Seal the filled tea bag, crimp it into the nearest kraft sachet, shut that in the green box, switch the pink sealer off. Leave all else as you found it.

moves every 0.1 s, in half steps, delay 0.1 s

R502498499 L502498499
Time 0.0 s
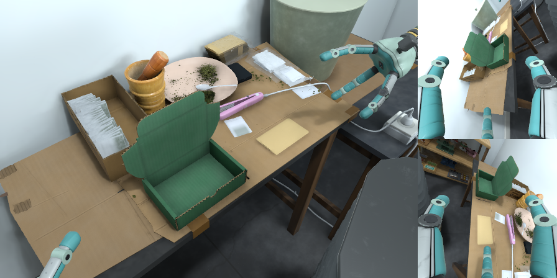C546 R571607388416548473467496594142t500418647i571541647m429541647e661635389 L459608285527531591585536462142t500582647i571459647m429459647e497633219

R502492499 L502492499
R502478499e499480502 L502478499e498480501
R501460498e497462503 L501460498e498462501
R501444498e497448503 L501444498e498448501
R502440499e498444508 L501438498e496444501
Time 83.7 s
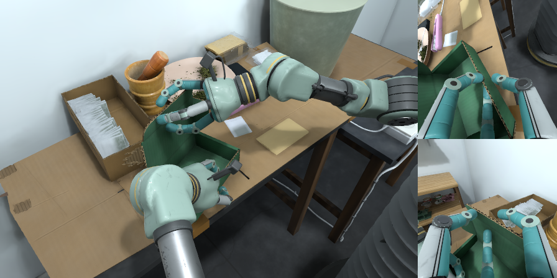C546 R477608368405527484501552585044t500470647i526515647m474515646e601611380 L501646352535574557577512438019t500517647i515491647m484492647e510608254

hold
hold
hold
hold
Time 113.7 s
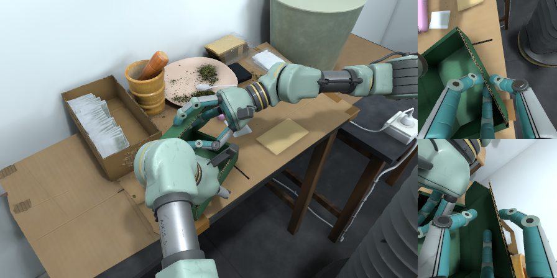C546 R486618367409527467458458581044t500470647i526515647m474515646e609607396 L500646351529586542584498446011t500513647i512493646m489493647e506602260

hold
Li498504499
hold
hold
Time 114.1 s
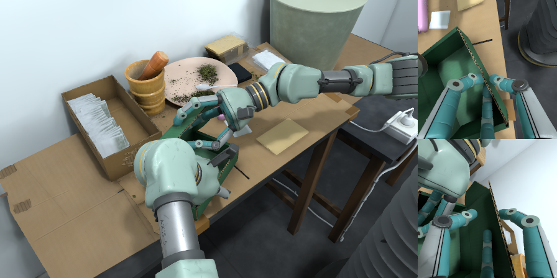C546 R486618367409527467458458581044t500470647i526515647m474515646e609607396 L500646351529586542584498446011t500513647i512493646m489493647e506602260

hold
hold
Li498503499
hold
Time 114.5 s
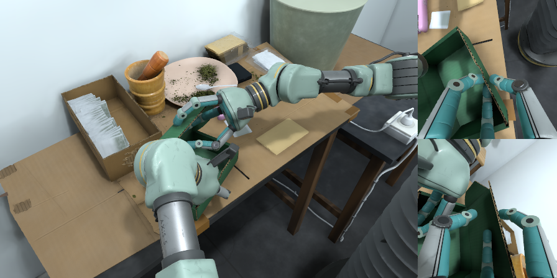C546 R486618367409527467458458581044t500470647i526515647m474515646e609607396 L500646351529586543584498446011t500513647i512493647m488493647e506602260

hold
Lm499502500
hold
Ri485490495
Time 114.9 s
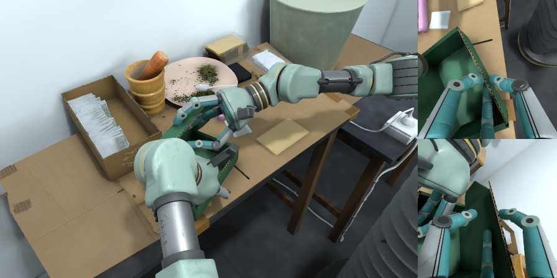C546 R486618367409527467458458581044t500470647i526515647m474515646e609607396 L500646351529586543584498446011t500513647i511493647m488493647e506602260

hold
hold
hold
hold
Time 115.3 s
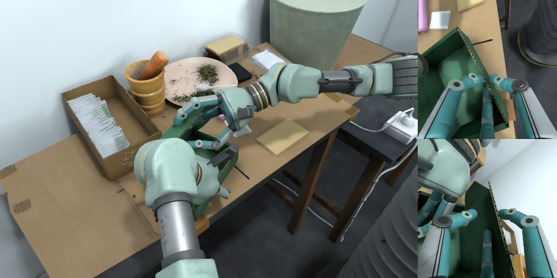C546 R486618367409527467458458581044t500470647i526515647m474515646e609607396 L500646351529586543584498446011t500513647i511493647m488493647e506602260

Rm498509501
Ri486491494 Li499504499
Lm500502500
Lm500502499
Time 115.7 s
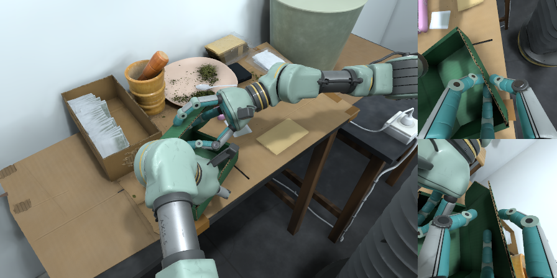C546 R486618367409527467458458581044t500470647i526515647m474515647e609607396 L500646351529586543584498446011t500513647i511493647m488493647e506602260

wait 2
Li499503498
Rm498509502
hold
Lm500502500
